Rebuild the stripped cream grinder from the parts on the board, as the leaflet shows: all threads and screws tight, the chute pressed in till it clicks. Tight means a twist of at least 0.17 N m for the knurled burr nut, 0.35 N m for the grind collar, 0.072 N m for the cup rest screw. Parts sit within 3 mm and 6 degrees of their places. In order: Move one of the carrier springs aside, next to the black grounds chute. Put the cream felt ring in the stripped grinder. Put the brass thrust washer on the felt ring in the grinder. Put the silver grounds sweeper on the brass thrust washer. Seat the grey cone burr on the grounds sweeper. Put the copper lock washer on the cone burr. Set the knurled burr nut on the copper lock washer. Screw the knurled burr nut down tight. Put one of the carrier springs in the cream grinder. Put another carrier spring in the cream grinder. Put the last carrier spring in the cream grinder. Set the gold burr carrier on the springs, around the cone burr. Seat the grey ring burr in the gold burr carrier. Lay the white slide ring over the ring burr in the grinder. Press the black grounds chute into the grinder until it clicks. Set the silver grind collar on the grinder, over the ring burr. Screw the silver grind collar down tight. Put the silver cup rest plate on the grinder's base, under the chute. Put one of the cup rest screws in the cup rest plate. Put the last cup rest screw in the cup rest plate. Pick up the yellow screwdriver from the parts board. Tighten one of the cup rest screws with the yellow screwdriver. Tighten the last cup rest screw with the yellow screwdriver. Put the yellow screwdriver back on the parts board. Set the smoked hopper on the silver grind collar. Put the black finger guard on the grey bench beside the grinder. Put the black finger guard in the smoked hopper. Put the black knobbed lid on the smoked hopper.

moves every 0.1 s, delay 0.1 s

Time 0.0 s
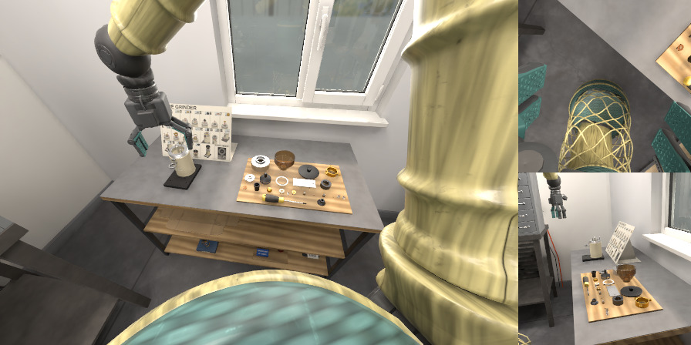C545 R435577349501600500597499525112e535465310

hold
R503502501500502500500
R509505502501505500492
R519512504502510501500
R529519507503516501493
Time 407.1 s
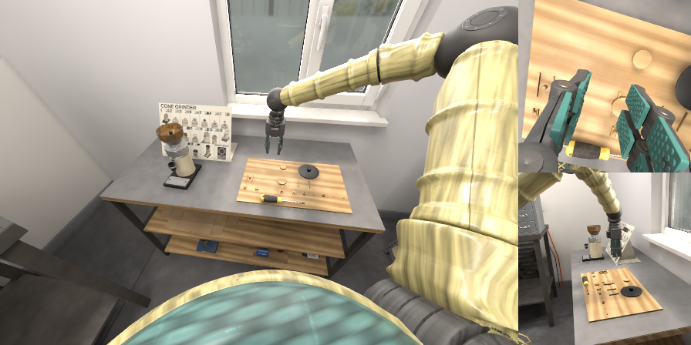C545 R521628414499600500599501485040e605517348

R549520499500500499504e534513487
R549520498500500500500e534514486
R549520498e534515485
R549520498e532516485
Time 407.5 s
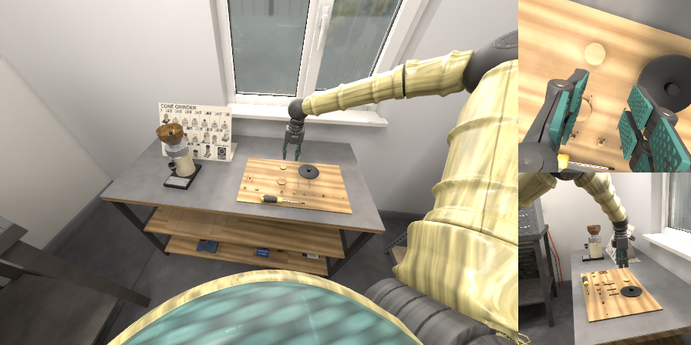C545 R543637413499600500599501485044e621523342

R548521498500499499500e530517484
R543521499e526516486
R536519499e520514489
R525514499
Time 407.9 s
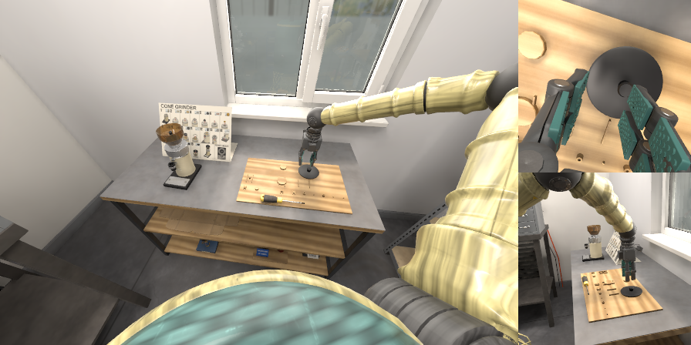C545 R564647413499600500599501487044e636532334

R515509499
R506504500
hold
hold
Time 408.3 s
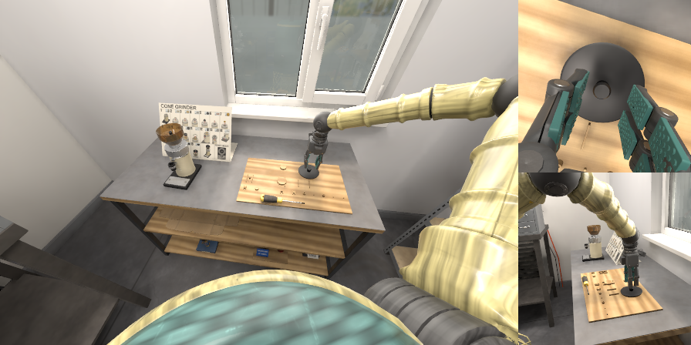C545 R568650412500600500599500486044e638534333

hold
R498504499500500500490
R497509499500500500486
R498512500
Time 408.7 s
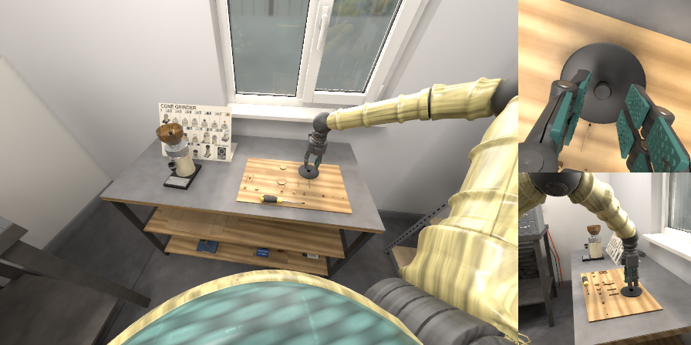C545 R568651412500600500599500486031e637534333

R499513500
R499513499
R499511499e499506504
R499507500e501506502
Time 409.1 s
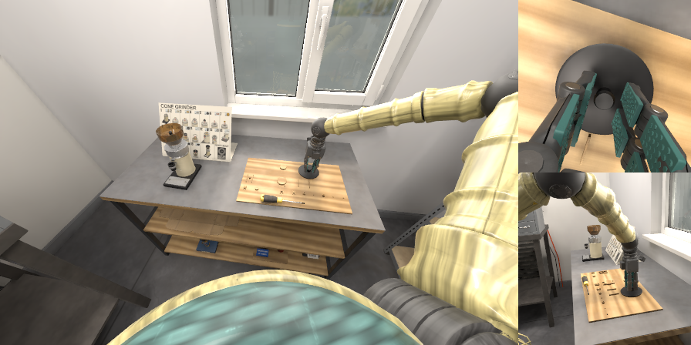C545 R567657412500600500599500486030e636535336

R500505500
hold
hold
R499499499500500500483
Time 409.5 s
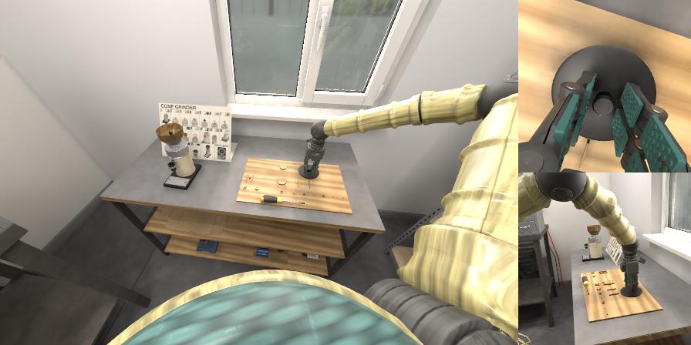C545 R568659412500600500599500486030e636537336

hold
hold
hold
R499499500
R499496500
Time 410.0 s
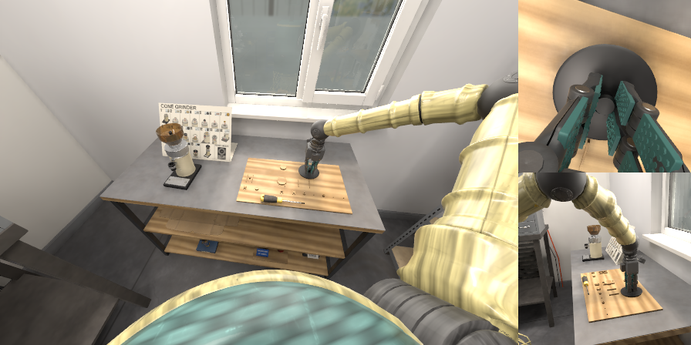C545 R568659412500600500599500486018e636537336

R500492500
R500487499
R500484499
R499485499
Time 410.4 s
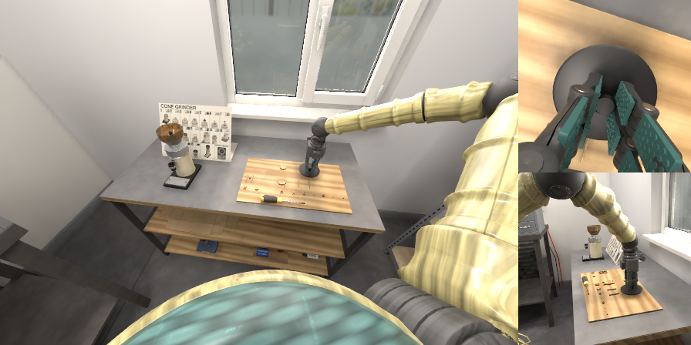C545 R568655412500600500599500486018e636535335

R499489500
R499495500
R500498500
hold
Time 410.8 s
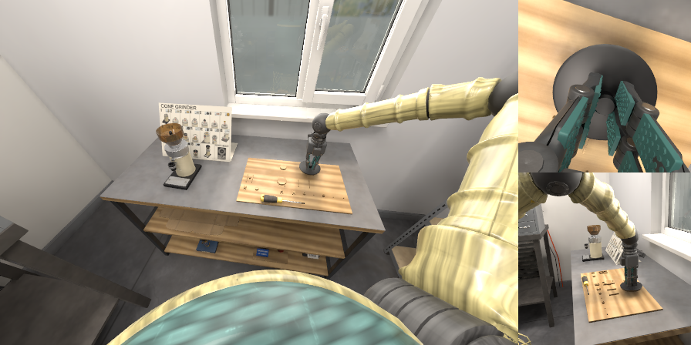C545 R567651412500600500599500486018e637533334

hold
R494495500
R488490500e496496502
R476482500e490491505
R465476499e482486509
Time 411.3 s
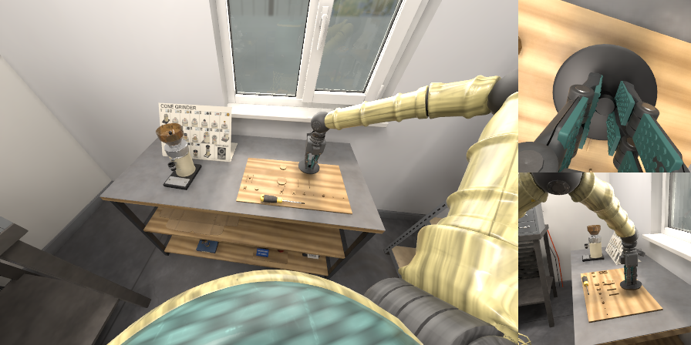C545 R565649412500600500599500486018e636532334

R456473500e475482512
R452474500500501500500e472482513
R451475500e469482514
R450475500e469483513
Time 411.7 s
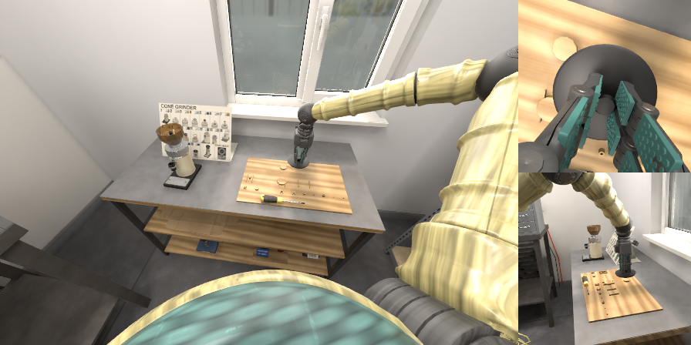C545 R548639413500600500599500486018e626525339

R450475500e468484512
R450475500e467484511
R450474500e466485511
R450475500500501500500e465485510
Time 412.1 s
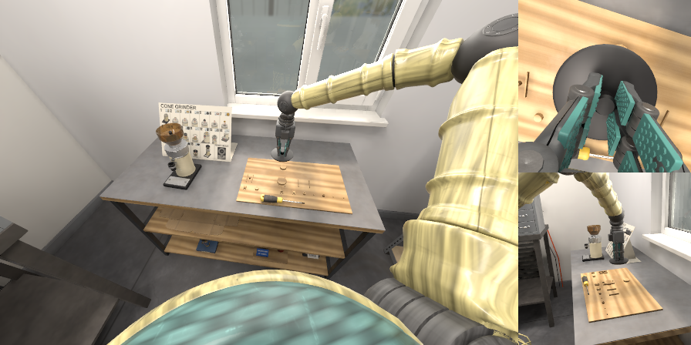C545 R524627413500600500599500485018e607516346

R451475500e465486509
R450475500e465487508
R450475500500500501500e464488507
R451475500e464490506
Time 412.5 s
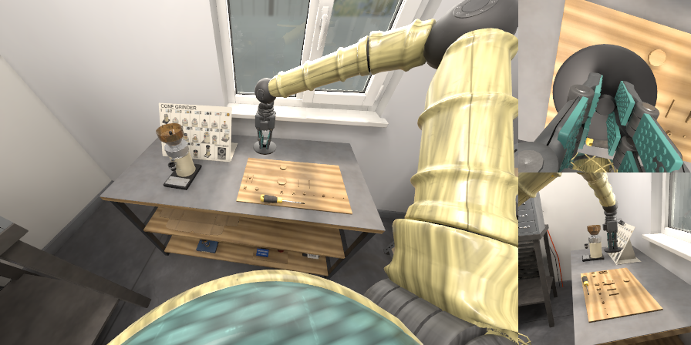C545 R505617413501600500599500485018e595512349

R450475500e463491506
R451475500e462491505
R451475500500501500500e461491504
R450475500e461493503
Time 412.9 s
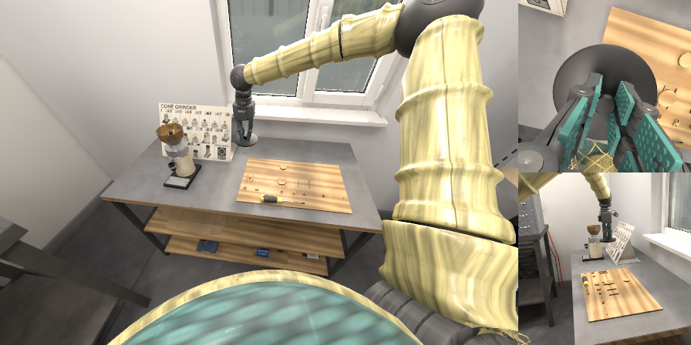C545 R483607414500600500599500484018e578507352

R450476500e460494502
R450476500e459496501
R450478500501501501500e458497501
R448480500e456499501
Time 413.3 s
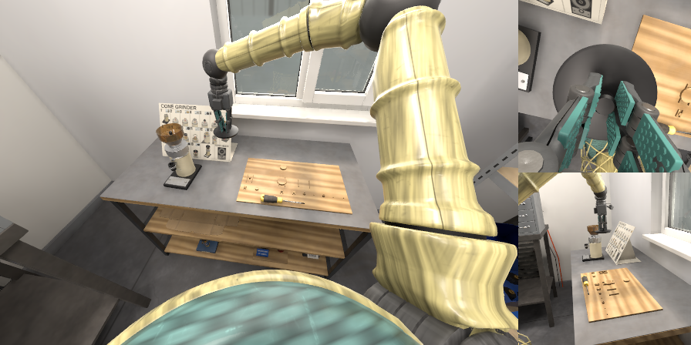C545 R459595414500600500599500483018e556505353

R447483501e454502501
R446486500e452506500
R446490500e451509500
R446494500e450512499
